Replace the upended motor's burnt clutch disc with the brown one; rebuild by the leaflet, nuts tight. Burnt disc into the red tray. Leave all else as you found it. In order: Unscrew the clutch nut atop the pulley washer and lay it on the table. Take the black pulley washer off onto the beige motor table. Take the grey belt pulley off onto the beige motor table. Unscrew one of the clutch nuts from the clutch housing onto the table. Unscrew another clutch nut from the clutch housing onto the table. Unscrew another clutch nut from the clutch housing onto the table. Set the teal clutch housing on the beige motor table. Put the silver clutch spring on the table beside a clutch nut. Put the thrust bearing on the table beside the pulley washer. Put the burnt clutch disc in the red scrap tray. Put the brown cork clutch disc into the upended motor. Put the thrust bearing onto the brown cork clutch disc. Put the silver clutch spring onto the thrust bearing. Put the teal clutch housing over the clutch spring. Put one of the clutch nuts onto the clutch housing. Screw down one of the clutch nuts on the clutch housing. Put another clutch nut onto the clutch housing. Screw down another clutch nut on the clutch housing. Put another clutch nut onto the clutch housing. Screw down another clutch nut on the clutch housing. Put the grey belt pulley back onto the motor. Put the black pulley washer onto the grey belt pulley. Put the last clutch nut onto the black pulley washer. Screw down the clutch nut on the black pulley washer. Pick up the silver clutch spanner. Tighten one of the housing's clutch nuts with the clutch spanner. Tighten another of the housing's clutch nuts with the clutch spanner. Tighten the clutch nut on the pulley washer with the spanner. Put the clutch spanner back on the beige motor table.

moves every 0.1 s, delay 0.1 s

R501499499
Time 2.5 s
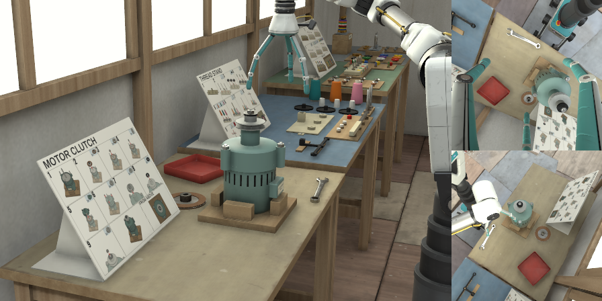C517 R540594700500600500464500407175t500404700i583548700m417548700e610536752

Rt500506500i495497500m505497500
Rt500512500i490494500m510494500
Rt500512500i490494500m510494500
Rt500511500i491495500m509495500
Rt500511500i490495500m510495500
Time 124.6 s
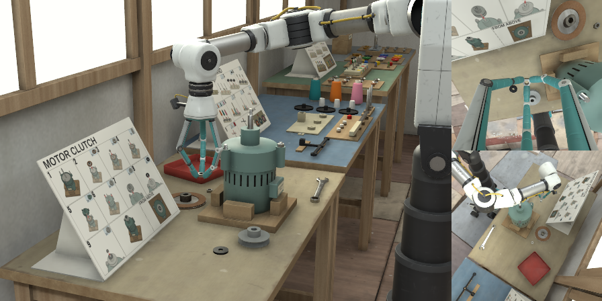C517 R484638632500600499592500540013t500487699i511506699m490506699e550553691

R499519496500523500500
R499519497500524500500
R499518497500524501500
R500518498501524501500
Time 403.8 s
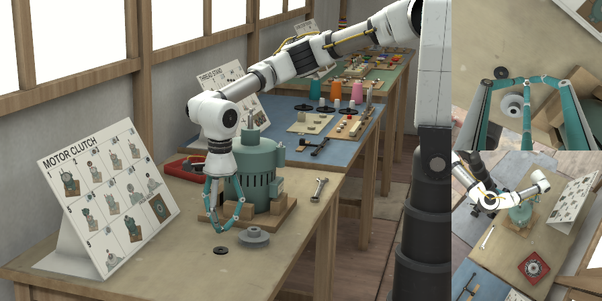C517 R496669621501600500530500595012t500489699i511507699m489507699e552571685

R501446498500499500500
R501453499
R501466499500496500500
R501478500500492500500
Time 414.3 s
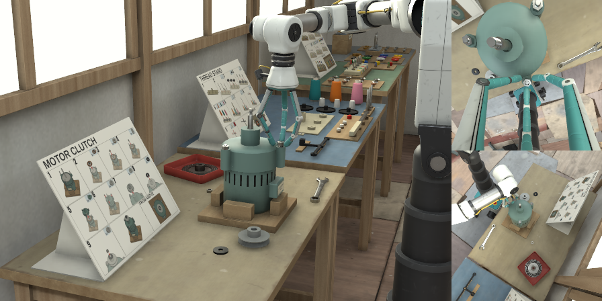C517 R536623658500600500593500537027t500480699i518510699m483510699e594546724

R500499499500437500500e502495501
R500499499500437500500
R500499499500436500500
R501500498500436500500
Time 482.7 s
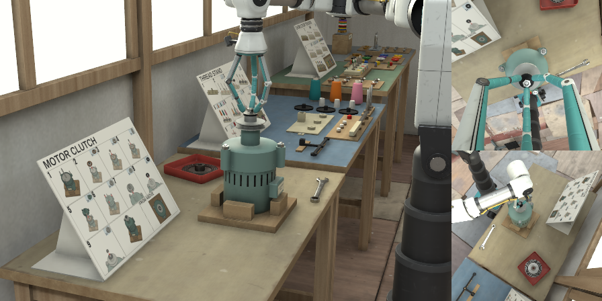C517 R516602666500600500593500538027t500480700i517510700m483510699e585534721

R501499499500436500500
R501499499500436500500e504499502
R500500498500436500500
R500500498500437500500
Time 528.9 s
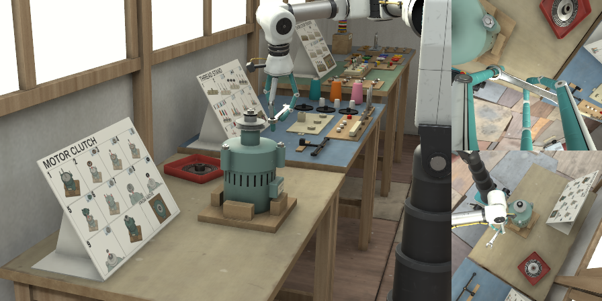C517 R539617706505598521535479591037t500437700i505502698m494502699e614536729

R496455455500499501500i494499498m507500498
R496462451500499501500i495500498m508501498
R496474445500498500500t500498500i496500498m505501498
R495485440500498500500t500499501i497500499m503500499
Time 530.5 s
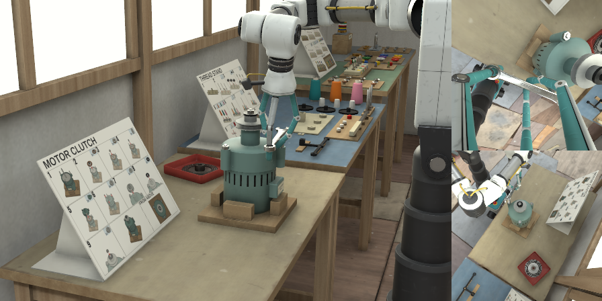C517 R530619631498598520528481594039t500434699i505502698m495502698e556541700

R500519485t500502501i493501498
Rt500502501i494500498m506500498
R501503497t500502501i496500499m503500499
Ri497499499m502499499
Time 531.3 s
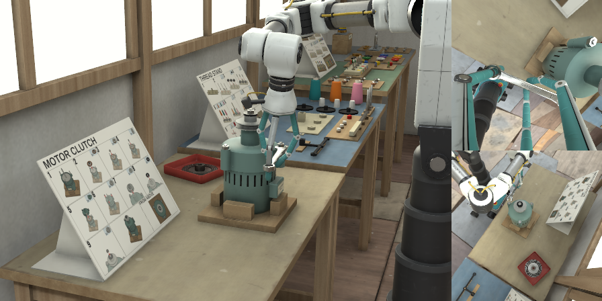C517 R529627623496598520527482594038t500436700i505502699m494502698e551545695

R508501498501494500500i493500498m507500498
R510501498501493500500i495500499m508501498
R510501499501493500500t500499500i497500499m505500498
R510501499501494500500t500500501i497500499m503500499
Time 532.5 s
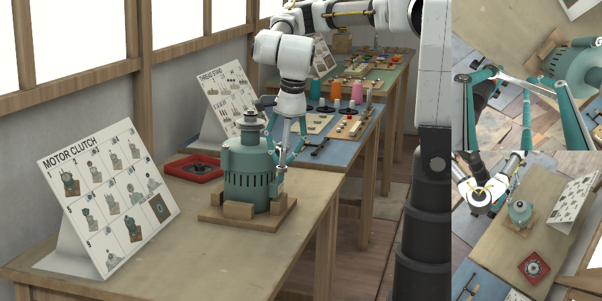C517 R535628625493598521514480597038t500434700i506502699m496502698e553545697

R495499501t500503499
R494499501500501500500t500505500
R493499501500503500500
R493500502500505500500t500503501m505500499
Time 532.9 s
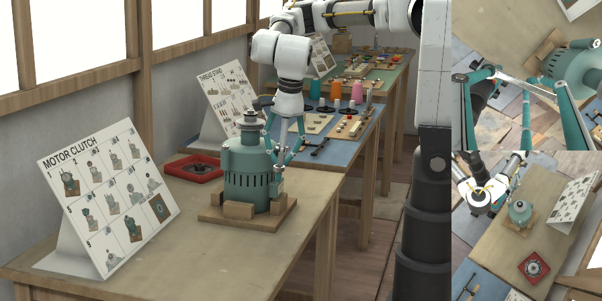C517 R533628626494598521514480597040t500433698i505502698m494502698e553545697

R493500503500506501500t500502501m507501498
R494500505500507501500
R495499505500506500500t500503501m508501498
Rt500505501
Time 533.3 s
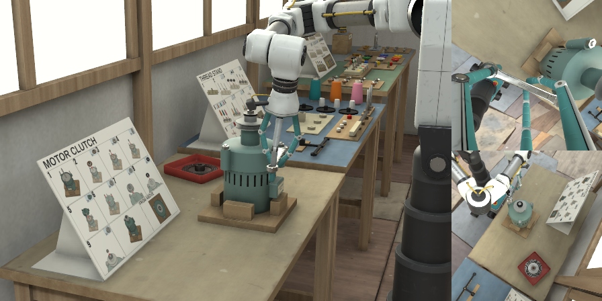C517 R530628627494598521521480596041t500430699i505502698m495502698e553545697

Rt500507501
hold
hold
R501498498
R501497494
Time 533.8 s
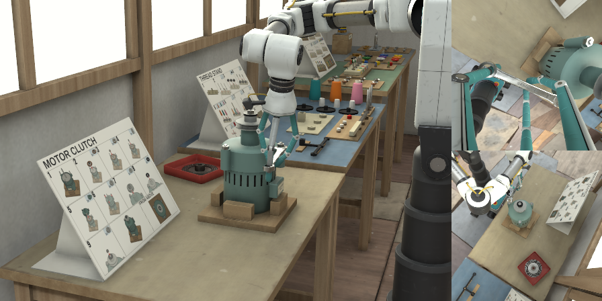C517 R530628627496598521524481595042t500429699i505502698m495502698e554545697

R501496489
R501495486
R501496488m501498499
Rt500502500
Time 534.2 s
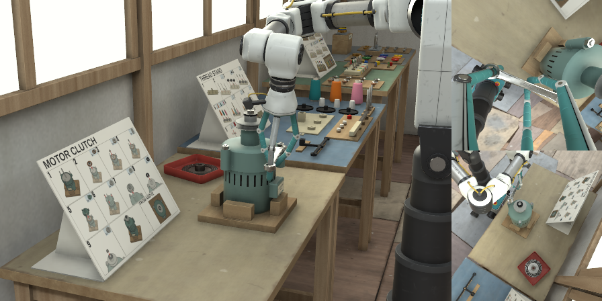C517 R530627625496598521524480595039t500435700i507503699m497504699e552545695

hold
Rm504498498
Ri495498498m506498498
Rt500499500i493498498
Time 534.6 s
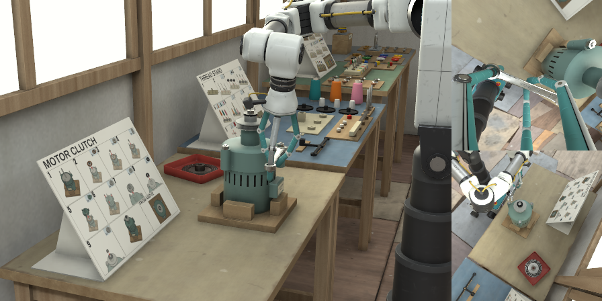C517 R530627623496598521524480595038t500435700i506502699m495502698e551545694

Ri494499498m506498498
Ri496499499m507499498
Rt500501500i498500499m504500499
Rt500502500m503500499
hold
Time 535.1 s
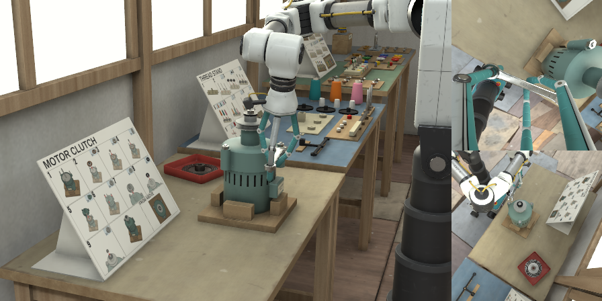C517 R530627623496598521524480595038t500434700i506502699m495502699e551545694

Rt500502500i496500499m504499498
Ri493499498m506499498
Rm507499498
Ri496499499
Ri497499499m504499499
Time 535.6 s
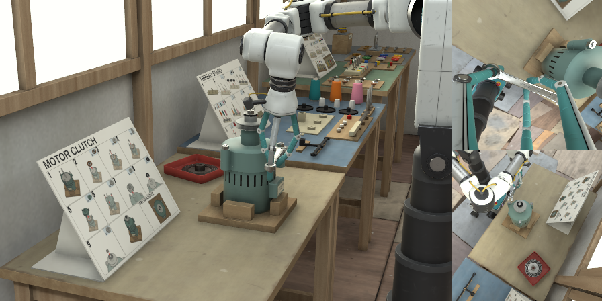C517 R530627623496598521524480595038t500435699i505502699m495502699e550545694

Rt500501500m503499499
hold
Rm504499498
Rt500500501m505499498
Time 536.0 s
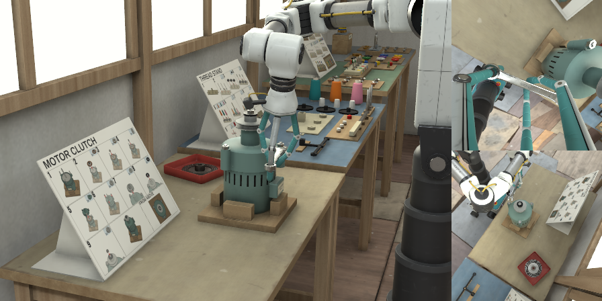C517 R530627623496598521524480595038t500435699i506502699m495502699e551545694

R501501499501501499500m506499498
R500502500503501498500m507499498
R500502501503502498500t500500499i497500499
R500499502503502498500
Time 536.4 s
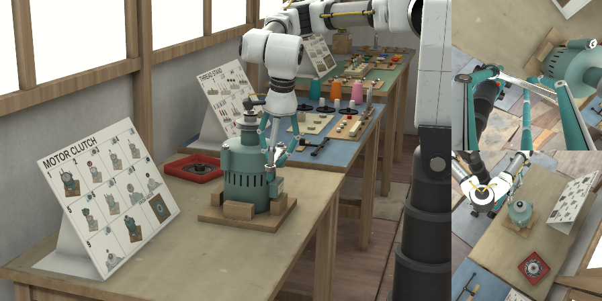C517 R530627623497597522524479595038t500435700i506502699m496502698e550546693

R501498501502502498500
hold
hold
hold
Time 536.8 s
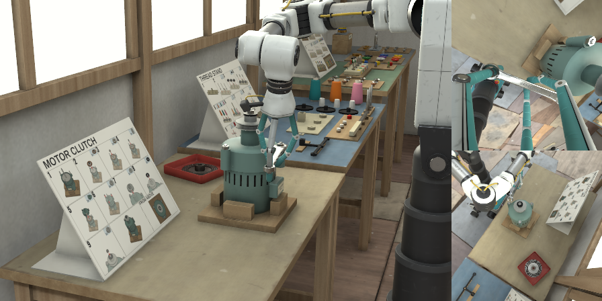C517 R530627624500597525526476594038t500435699i507502699m497502698e549545692

R504499499501498501500
R507500498501496501500
R510501498500495501500
R510500498500495500500
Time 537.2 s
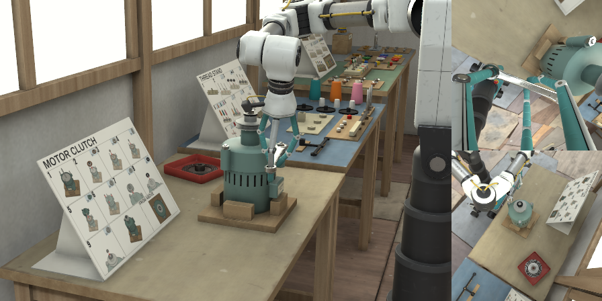C517 R531628624499597525524476594038t500435699i507502699m497502698e549545692

R510500498500494500500
R510500498500494500500
R508500500500495500500
R506500503500497500500
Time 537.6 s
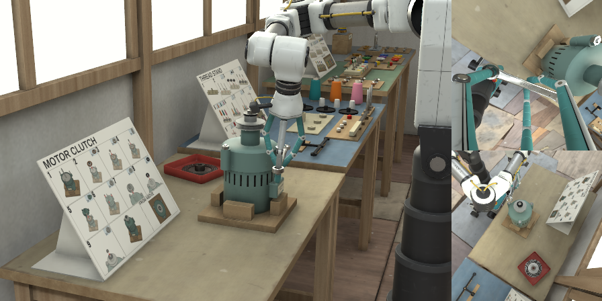C517 R534628624497597525517476596038t500435699i507502699m497502698e550546692

R503499505
R501499505
R500499503
R499499502
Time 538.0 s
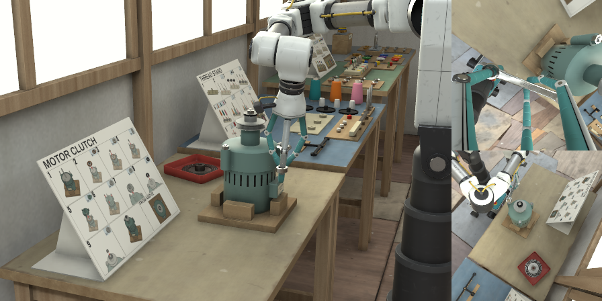C517 R535628626496597524515476596038t500435699i507502699m497502698e551545694

R498499501
R497499501
R495499500
R494499500500502500500
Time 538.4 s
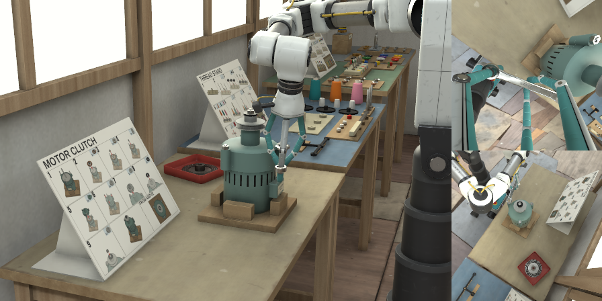C517 R534628627496597524515476596038t500434699i507502699m497502698e552545695

R493499500500503500500
R492499501501505500500
R493499503501506501500
R494499504500507501500
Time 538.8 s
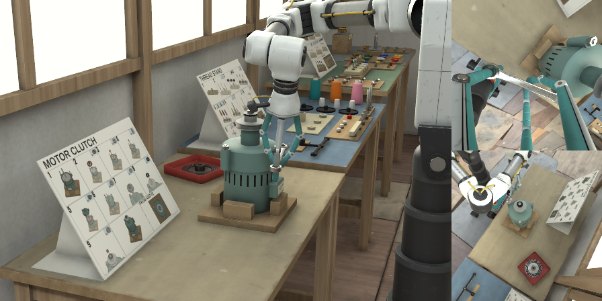C517 R532628627497597525518476595039t500434699i506502699m496502699e552545695

R496499503
R498499501500502500500
R500499499
hold
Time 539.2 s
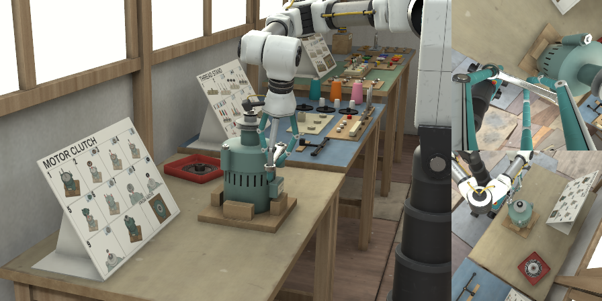C517 R530628629498597525524477594039t500434699i506502699m496502699e552545696

hold
R500499502500502500500
R498499504500503500500
R498499506500504500500
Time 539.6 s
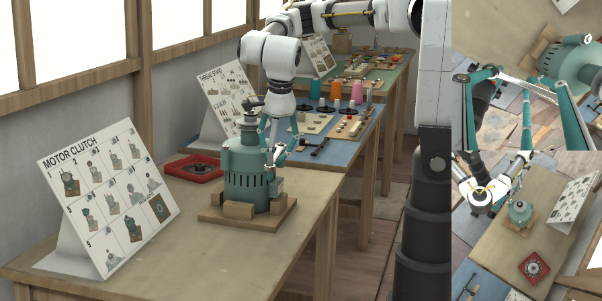C517 R530628629498597525525476594038t500434699i506502699m496502699e552545696

R497499505500504500500
R494499504500508499500
R489499504500512498500
R485499505500517498500
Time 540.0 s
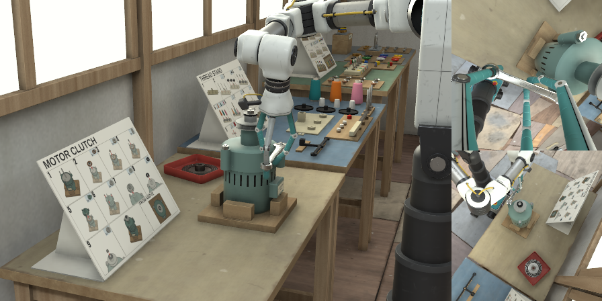C517 R529628631500597524531477592039t500434699i506502699m496502699e554545697

R482499507500519498500
R481499509499521498500
R481499510498522497500
R482499511498522498500
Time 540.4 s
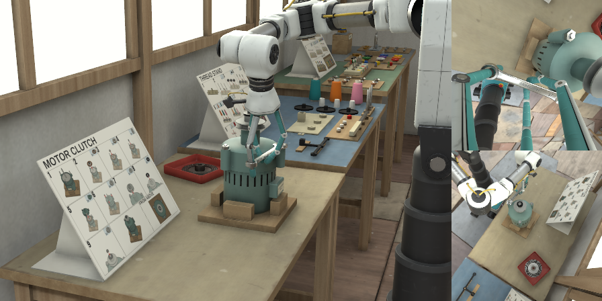C517 R523628633508597523550476583039t500433699i506502699m496502699e553546697

R484499511499520498500t500502501m501500499
R487499510499517499500t500504501
R490499508499513499500m502501499
R495499505499508499500
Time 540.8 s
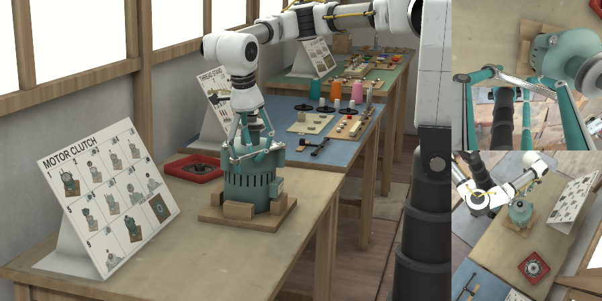C517 R518628637516597518568476569039t500434700i506502699m495502699e555548698

Rt500504500i497499499m505501498
Rm507501498
hold
hold
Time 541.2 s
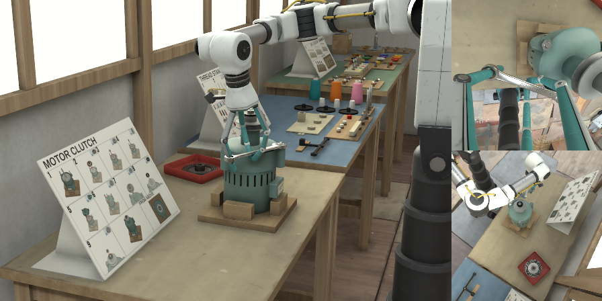C517 R516628638518597515573476564038t500435700i506502699m496503698e555548698

R503499499500498500500
R504499497500497500500
R503499495501496500500
R502499493
R499499491500497501500t500499500m501499500
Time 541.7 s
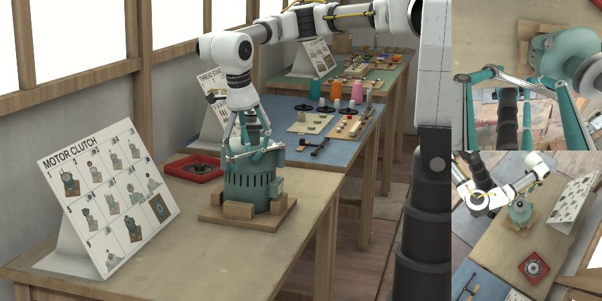C517 R517628637518597516571476567037t500436700i506502699m496503698e555548698

R497499488t500497500
R494498486t500495500
R493497484t500496500m502499499
R495497488
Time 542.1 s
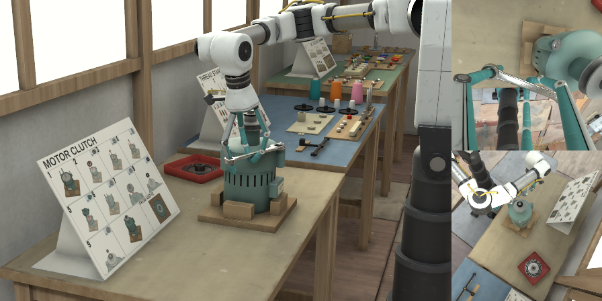C517 R515628634517597516569476568039t500433700i506502699m495502699e553548696

Rt500500499
Rt500502499i494500498m504500498
Rt500503500i493501498m505500498
Rt500504500
Rt500505501i497500499m503500499
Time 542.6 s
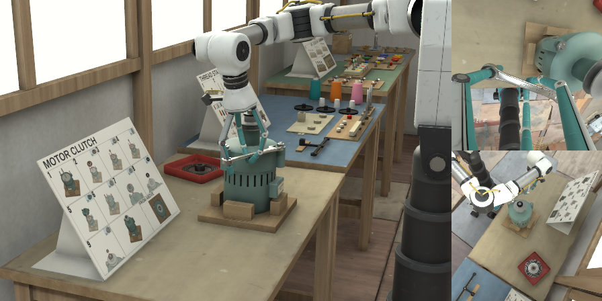C517 R514628632517597516569477568038t500435699i505502699m495502698e551548694

Rt500503501
R501494499t500501501i498499499m503499499
R502487498501499500500t500499500
R505484496501496500500t500497500i497499499
R509486493501492501500t500497500i494499498m505498499
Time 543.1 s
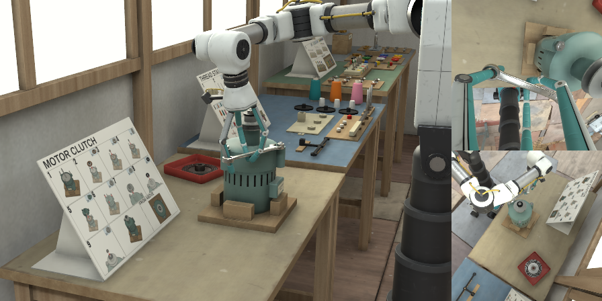C517 R514626632517597516569477568038t500436700i505502699m495502698e551547694

R514491490501487501500t500497499i493499497m506499498
R519495489501483501500i493500498
R523497488501480501500t500500499i496500499m503500499
R525498489501479501500t500501499i498500499e500493501
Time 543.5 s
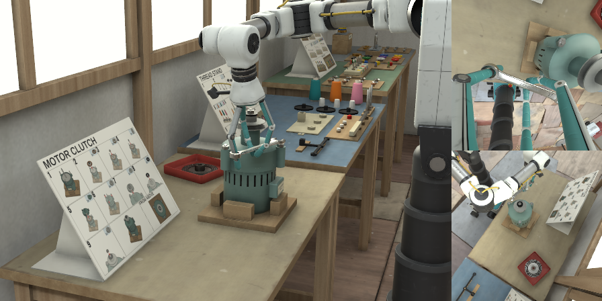C517 R518623630513597519559477577038t500434699i505501698m495501698e550545693

R525499490501478501500t500502500i498500499
R526499491501478501500m503500499
R526500492501479501500t500502501
R527499494501479501500t500502501
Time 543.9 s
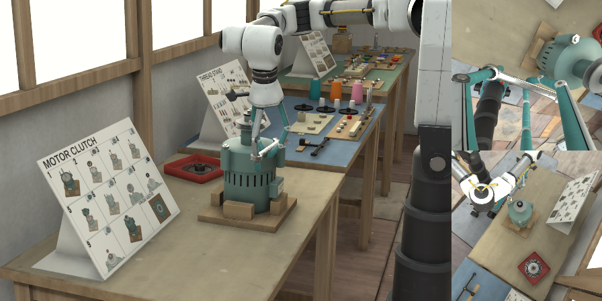C517 R526622626505597523537477590038t500435699i506501698m495502698e550543693

R527499496501479501500t500501501
R527498497500478501500t500500501i495500499m504500499
R527499498500479501500i494500498m506500498
R527499499500479500500t500499500i493501498m507500498
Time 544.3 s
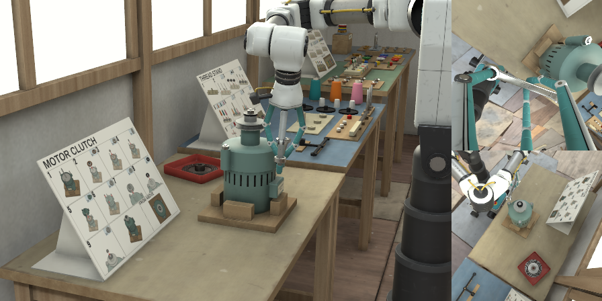C517 R535622625497597524513476596038t500436700i506502698m495502699e551542694

R527502500500479500500t500499499i495500498m506500498
R525506501500480501500t500498499i497499499m503499499
R522510502500483501500
R517513502500487501500t500499499i498500499m502499499
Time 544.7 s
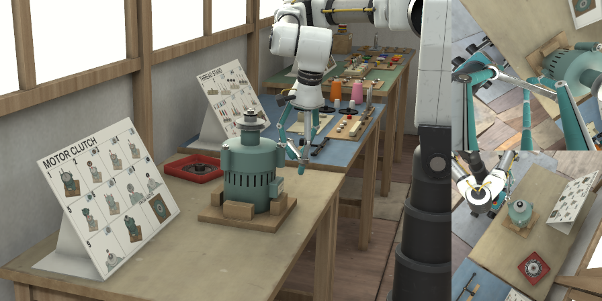C517 R544623625490597522488477596038t500435700i505502698m495502699e553542697

R510510501m504500499
R505505500500497500500i496500499m506500498
R502501499t500500501i494500499m508501498
Rt500501501i495500499
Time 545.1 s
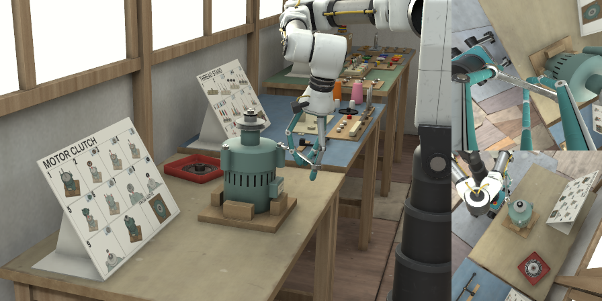C517 R548627626487597521477477594038t500435699i506502698m495501698e554544698

Rt500502501i496500499m504500499
Rt500501501i497500499m502500499
hold
Rm503499499
